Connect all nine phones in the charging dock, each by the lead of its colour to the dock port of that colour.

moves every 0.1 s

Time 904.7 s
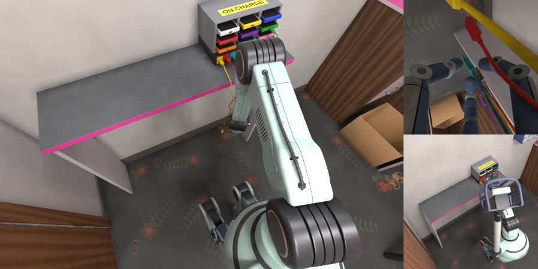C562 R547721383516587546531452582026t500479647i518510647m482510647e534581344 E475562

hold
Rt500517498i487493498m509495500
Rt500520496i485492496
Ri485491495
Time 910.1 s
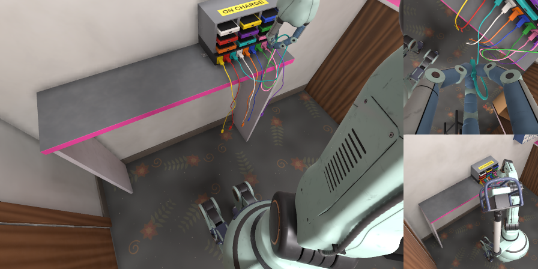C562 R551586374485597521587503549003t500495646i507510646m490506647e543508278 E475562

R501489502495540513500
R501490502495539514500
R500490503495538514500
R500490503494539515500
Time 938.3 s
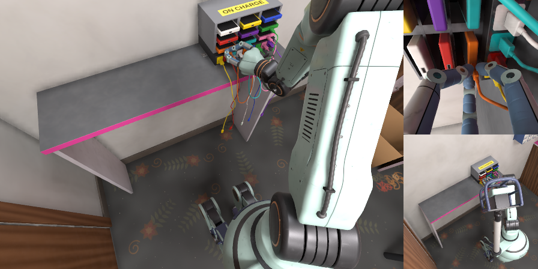C562 R526618405441516579467585458004t500497645i509511647m488504647e550531318 E475562

Rt500498499i502499499m496506499
Rt500488498i510506500m491508499
Rt500488498i510506499m491506499
R500500500t500486498i510506500m492502501
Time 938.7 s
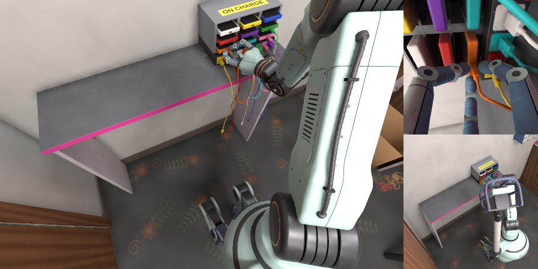C562 R526618405441516579467585458021t500488643i516515647m482511646e550531318 E475562

Rt500491502i503499500m498499501
Rt500495503i499495500m502499500
hold
Rt500500502i499496500
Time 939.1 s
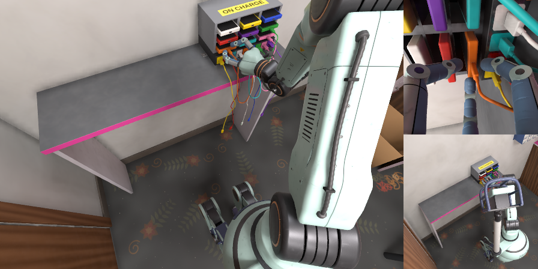C562 R526618405441516579467585458028t500479645i518513647m481510647e550531318 E475562

hold
hold
hold
R505497490
R510494478
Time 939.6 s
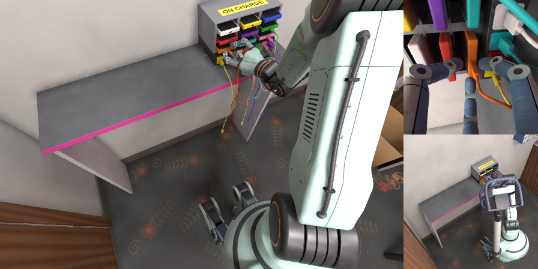C562 R527617404441516579467585458026t500479647i518511647m481510647e550530317 E475562

R515491466498500496500
R518491458497500491500
R520492451495499482500
R522496446494496473500
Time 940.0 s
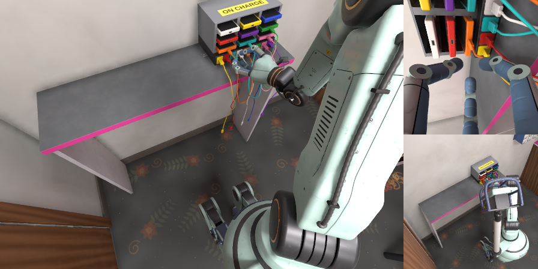C562 R535614386444528578480587454026t500479647i519511647m481510647e551519303 E475562

R520504446493493468500
R516514452492490467500
R510524464491486468500
R506533474490483469500
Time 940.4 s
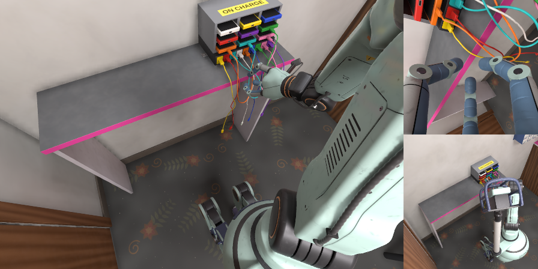C562 R542620366455560567527580447026t500479647i518511647m482510647e546510285 E475562

R502537483491480471500
R499537488491477472500
R497536491492476473500
R496535494494476474500
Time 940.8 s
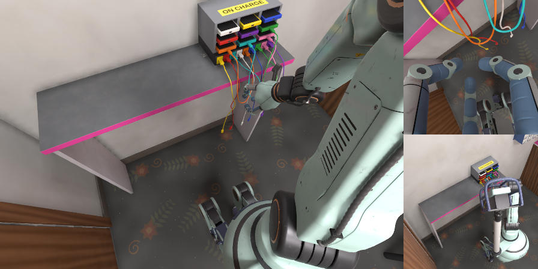C562 R542637359468583545573552455026t500479647i518511647m482510647e545512289 E475562

R496535495495475475500
R496535496495474476500
R495534497496473477500
R495535498496473478500
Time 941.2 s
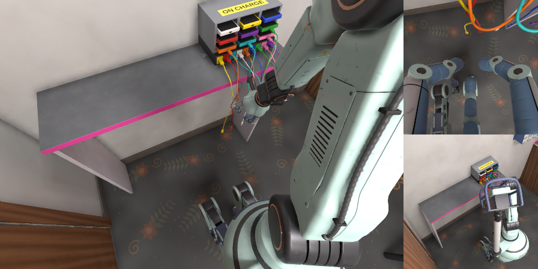C562 R541653357487594531598518487026t500479647i518511647m482510647e542517299 E475562

R494535499497473478500
R494536501498472479500
R493536503499471480500
R493537504499470480500
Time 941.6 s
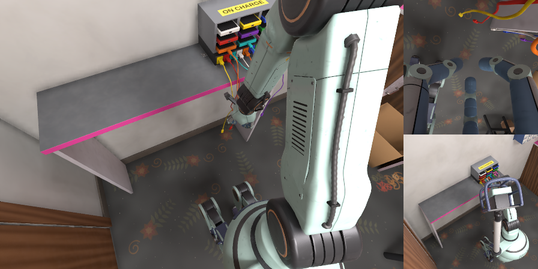C562 R539669357506596526595486529026t500479647i518511647m482510647e535527313 E475562

R491538507500470481500
R490541511502470481500
R490545516503470482500
R491547519504472484500
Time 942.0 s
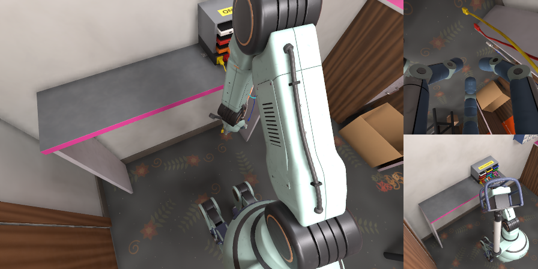C562 R535688363521592534564461566026t500479647i518511647m482510647e524545326 E475562

R497545521504478488500
R502540521504486492500
R507531518503493496500
R507522514501498499500
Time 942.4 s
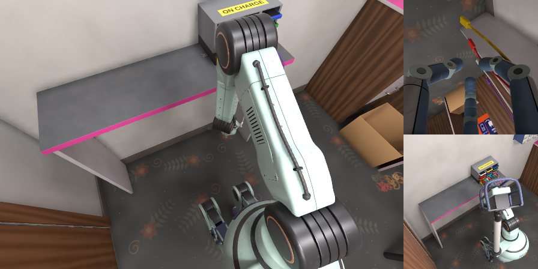C562 R535705372524587544541450576026t500479647i518511647m482510647e521565336 E475562

R505511508
hold
hold
hold
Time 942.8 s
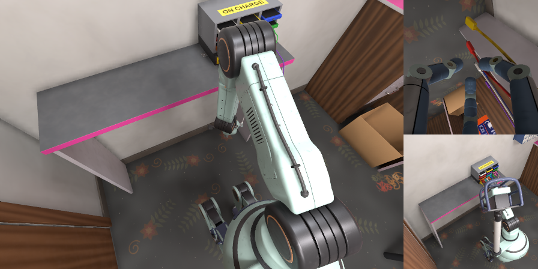C562 R536708374524587544541450576026t500479647i518511647m482510647e522568337 E475562

hold
hold
hold
hold
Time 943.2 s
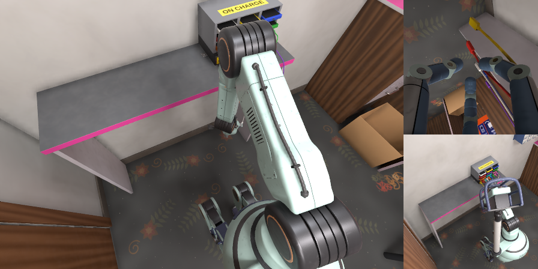C562 R537708374524587544541450576026t500479647i518511647m482510647e522568337 E475562

hold
hold
hold
R500502500500500501500
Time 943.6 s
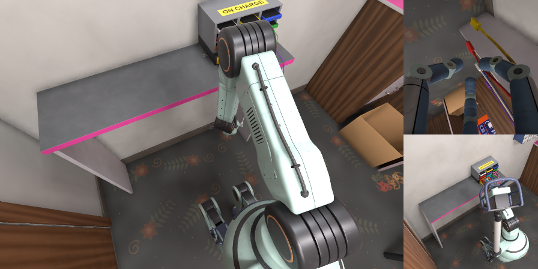C562 R537708374524587544541450576026t500479647i518511647m482510647e522567337 E475562

R501510502500500505500
R502518503500500510500
R503523503499500513500
R504522504499500512500
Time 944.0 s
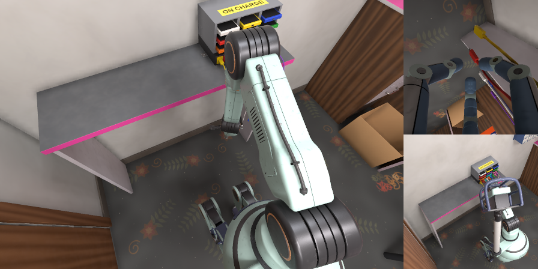C562 R537715375513589543547456577026t500479647i518511647m482510647e527573340 E475562

R505517507500500507500
R505512511500500503500
R504508511
R503505508
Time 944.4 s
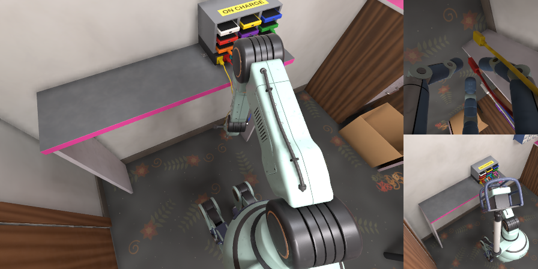C562 R539720379507590543550459577026t500479647i518511647m482510647e532578343 E475562

R502502504
hold
R500500500
hold
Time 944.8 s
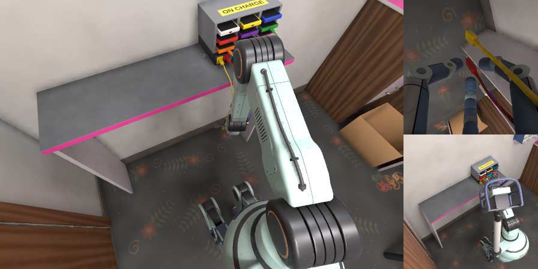C562 R539721380507590543550459577026t500479647i518511647m482510647e532579343 E475562

hold
hold
hold
hold
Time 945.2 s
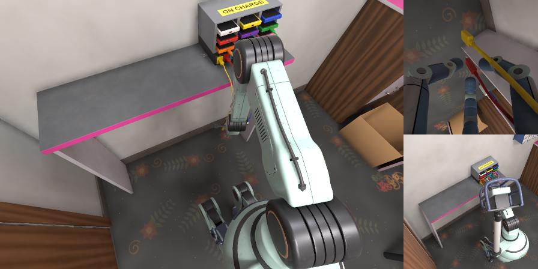C562 R539721380507590543550459577026t500479647i518511647m482510647e532579343 E475562

hold
hold
hold
hold
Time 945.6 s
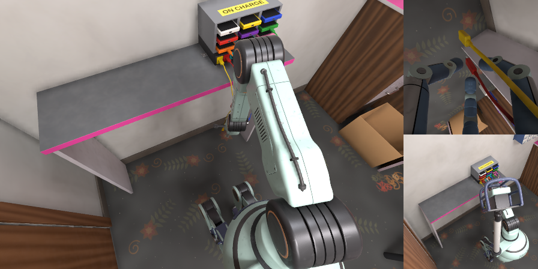C562 R539721380507590543550459577026t500479647i518511647m482510647e532579343 E475562

hold
hold
hold
hold
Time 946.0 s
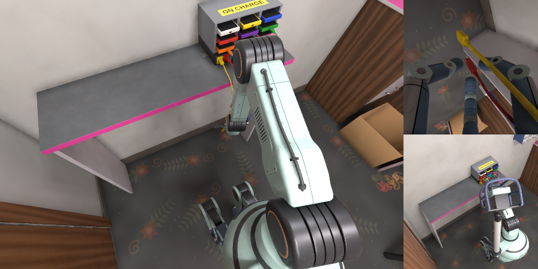C562 R539721380507590543550459577026t500479647i518511647m482510647e532579343 E475562

hold
hold
hold
hold
R501501501
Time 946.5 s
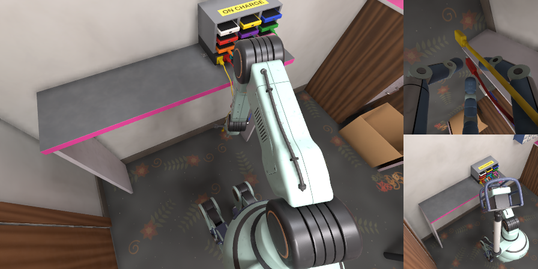C562 R539721380507590543550459577026t500479647i518511647m482510647e532579343 E475562

R501502502
R502502503
hold
R501501501
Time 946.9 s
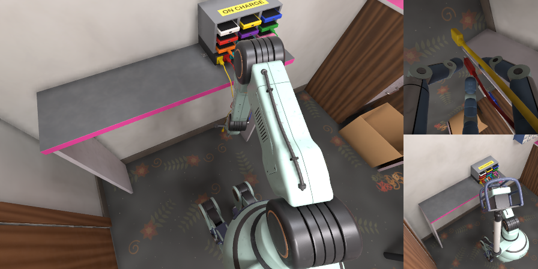C562 R540722381507590543550459577026t500479647i518511647m482510647e533580343 E475562

hold
hold
hold
Rt500520496i485491496m510495500
hold
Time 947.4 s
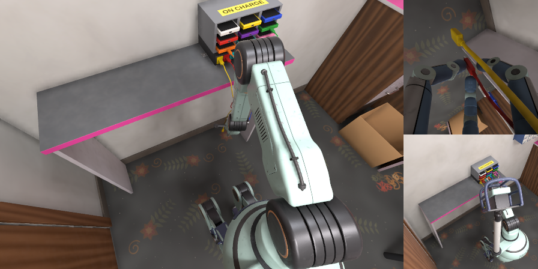C562 R540722381507590543550459577011t500489645i512507646m486508647e533580343 E475562

Ri485491495
Rt500514494i485490492
Rt500518490i485488491
Rt500519489i486487491m502498499
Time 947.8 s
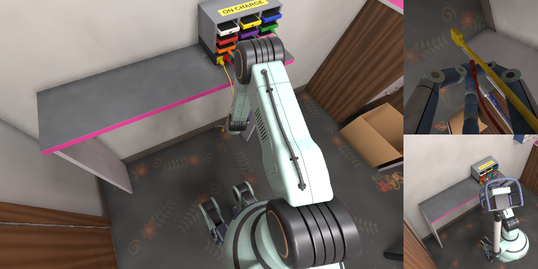C562 R540722381507590543550459577004t500495645i508511646m490506647e533580343 E475562

Rt500517490i487485491m504497498
Rm505496498
Rt500515491i487483490m506494497
hold
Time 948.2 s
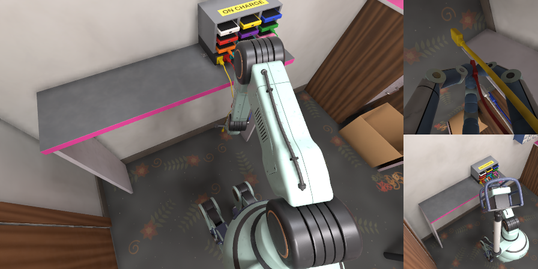C562 R540722381507590543550459577003t500496645i508511647m490506647e533580343 E475562

hold
R506495491
R513489482499501500500
R516478477496502500500
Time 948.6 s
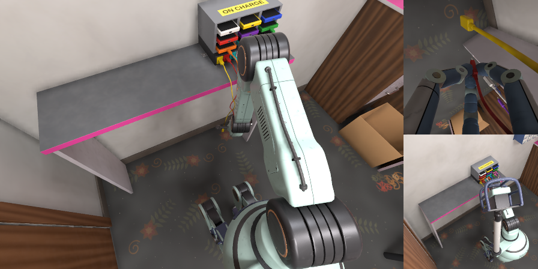C562 R544718376507590542550460577003t500496645i508511647m490506647e535577343 E475562

R515466476493502499500
R511452477490502500500
R507441480489503501500
R505435484490502501500
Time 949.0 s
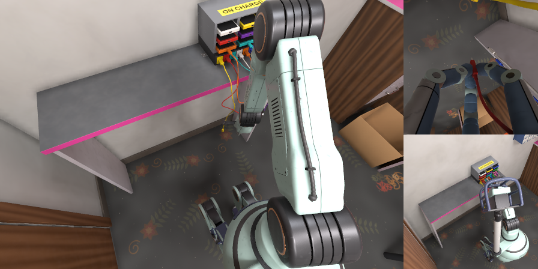C562 R548696366508595529553471580003t500496645i508511647m490506647e538555335 E475562

R503434487491502502500
R502437492492501503500
R501439495493501503500
R502439496493501503500
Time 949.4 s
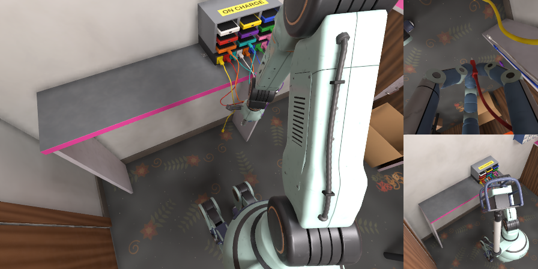C562 R549669362505598519555482581003t500496645i508511647m490506647e541531318 E475562

R502436499494500503500
R500433502495500504500
R499432503496500504500
R498432504497499504500
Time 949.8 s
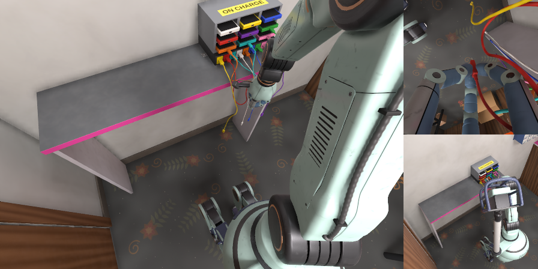C562 R549640362500599513556489582003t500496645i508511647m490506647e542516298 E475562

R497432505498498504500
R496432506500497504500
R495433507501496503500
R495436506502497502500
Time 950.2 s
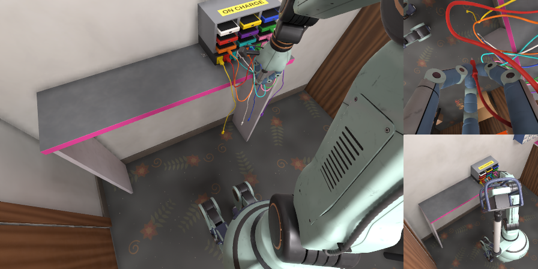C562 R547611364494599514552491585003t500496645i508511647m490506647e542509281 E475562

R497441504502499501500
R498450503502507503500
R499461503501518506500
R499472503499530508500
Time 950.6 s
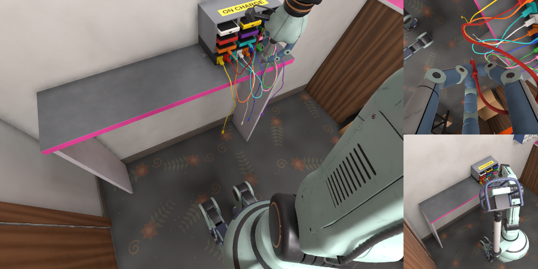C562 R546591365491598517567493574003t500496645i508511647m490506647e541507272 E475562

R499480504498539511500
R498485504497543513500
R498487504496544513500
R498488504495543513500
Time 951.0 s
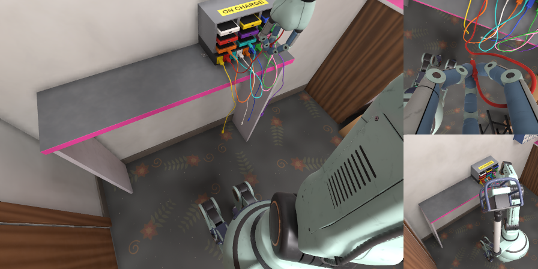C562 R545584366484597520598512518003t500496645i508511647m490506647e541506270 E475562

R498488504494543514500
R498488505494543515500
R498489505493543515500
R498489504491543515500
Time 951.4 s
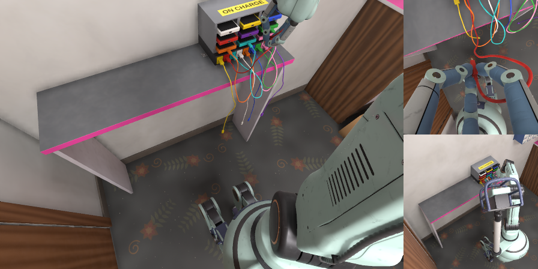C562 R544579368476594523583532454003t500496645i508511647m490506647e541506271 E475562

R498488505491542515500
R497488506490542516500
R496488506490541517500
R494489511489538516500
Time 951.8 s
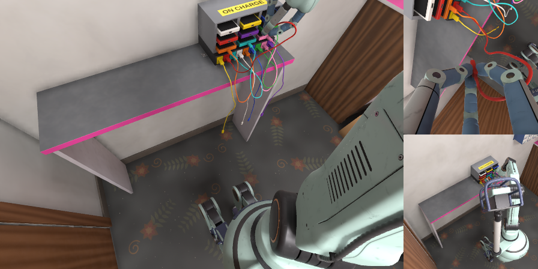C562 R542573371468591526530536412003t500496645i508511647m490506647e541506271 E475562

R492491515489534515500
R492507515497523513500
R494527509509509510500
R497536504518501508500
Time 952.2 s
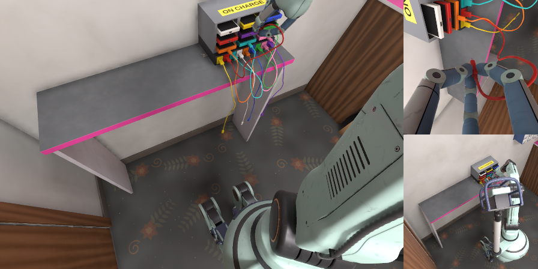C562 R539579377459583537499540408003t500496645i508511647m490506647e542507273 E475562

R498537504522500508500
R499533503521500508500
R500530502519500508500
R499527501518500508500
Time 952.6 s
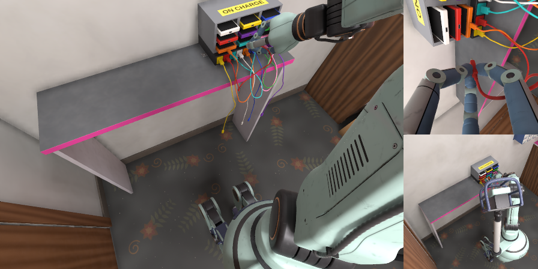C562 R538592379450563559492565424003t500496645i508511647m490506647e542507273 E475562

R498526503518500508500
R494523511520500509500
R490520521522500511500
R487516530521501511500
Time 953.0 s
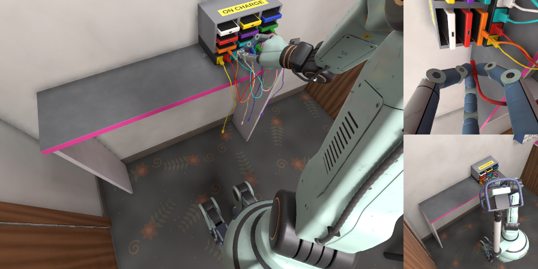C562 R534601386442535574481582447003t500496645i508511647m490506647e547511288 E475562

R486513536519501509500
R486510532513500506500
R488507525
R492503515
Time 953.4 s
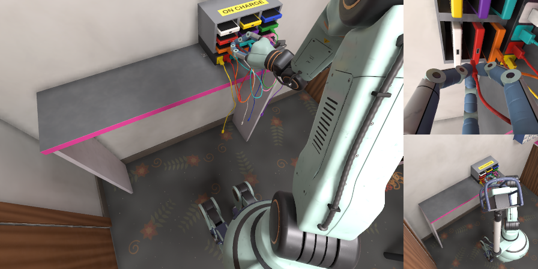C562 R529605399440519578475588459003t500496645i508511647m490506647e549520305 E475562

R496501506
hold
hold
R503503503501499501500
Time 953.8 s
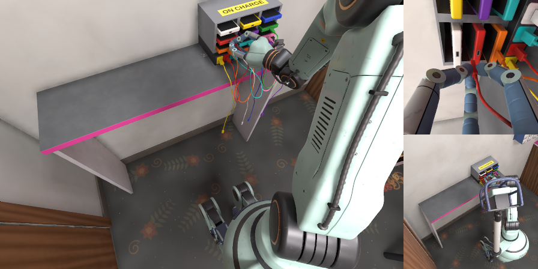C562 R528605399440519578475588460003t500496645i508511647m490506647e549521306 E475562

R505506505501497502500
R504507505
R501506503500499501500
R499504502
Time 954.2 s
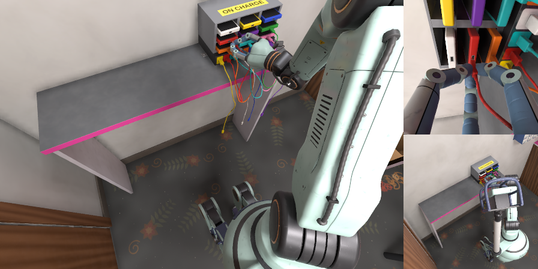C562 R530608401438517576474588459003t500496645i508511647m490506647e551524310 E475562

R498503503
R498501503
R498500502
R497500501
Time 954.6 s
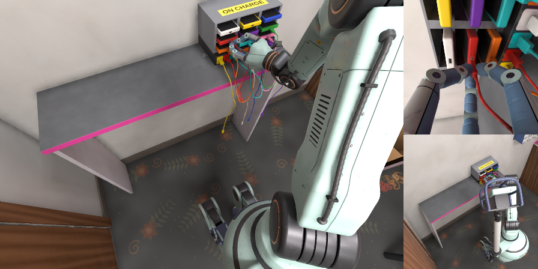C562 R529608402438517576474588459003t500496645i508511647m490506647e551525311 E475562

R496501502
R496501502
R497501501
R497501501
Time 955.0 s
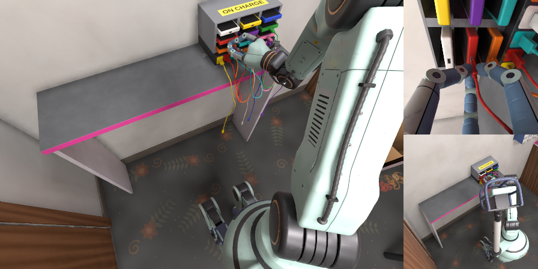C562 R527609403438517576474588459003t500496645i508511647m490506647e550525312 E475562

hold
R498500502
R498500503
hold
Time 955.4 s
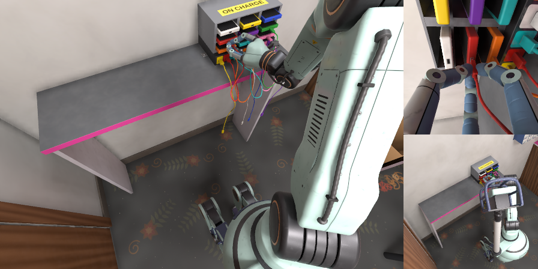C562 R526609403438517576474588459003t500496645i508511647m490506647e550525312 E475562

R499500502
hold
hold
R499500503
R498500505
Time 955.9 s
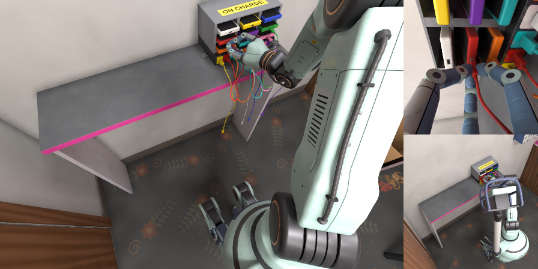C562 R526609404438517576474587459003t500496645i508511647m490506647e550525312 E475562

R497499506
R496499507
R496499507m501499499
R497500506m502498498
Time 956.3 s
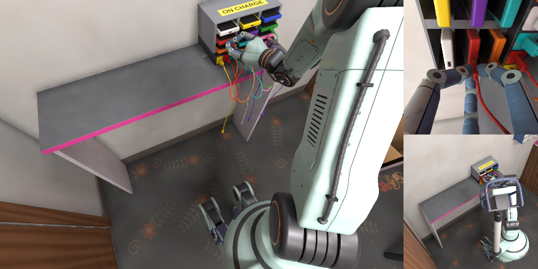C562 R526608405438517576474587459004t500498644i507513647m490507648e550526312 E475562

Rm504497497
Rt500513492i488481490m506495496
Rm507493495
Rm509492495
R499500501
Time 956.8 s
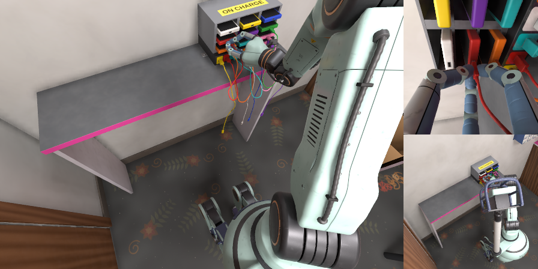C562 R526608405438517576474587459003t500498644i508513647m490506647e550526312 E475562

R500500499
hold
hold
Rt500503497i496492496m494504500
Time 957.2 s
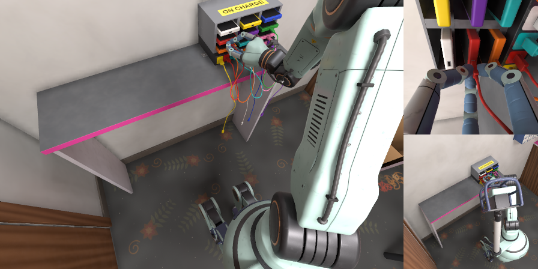C562 R526608404438517576474588459003t500497645i508512647m490505647e550525312 E475562

Rt500486499i511506499m490506499
Rt500488498i510506499m490506499
Rt500487497i510506498m492504500
Rt500490502i505501501m498501501
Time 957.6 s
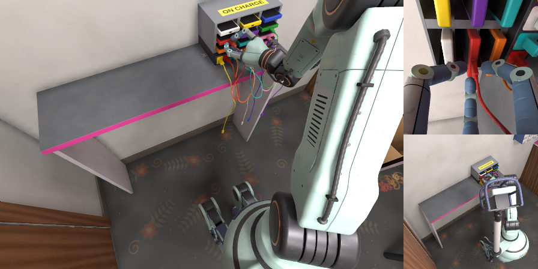C562 R526608405438517576474588459025t500485642i517517645m481511646e550526312 E475562

Rt500494503i501496501m501500500
Rt500498504i499494502m502499500
hold
Ri499497500
